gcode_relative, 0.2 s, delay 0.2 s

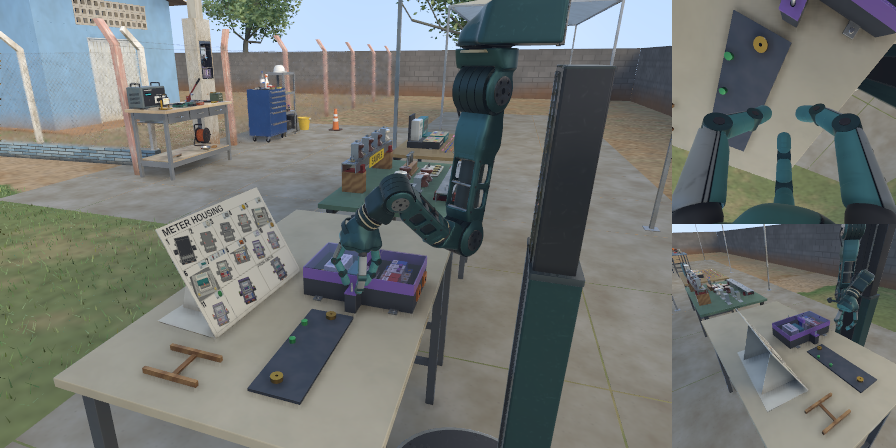R 303 203 158, 7 -1 -100, -100 6 -7, 34, tips 0 -26 152, 22 12 153, -22 13 152. Base. Camera 8 1110 646, 34 -88 -34, -93 -36 0

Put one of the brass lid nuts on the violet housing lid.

G91 G1 X9.3 Y-6.2 Z-11.5 A0.0 B0.5 C-1.7 S34.1
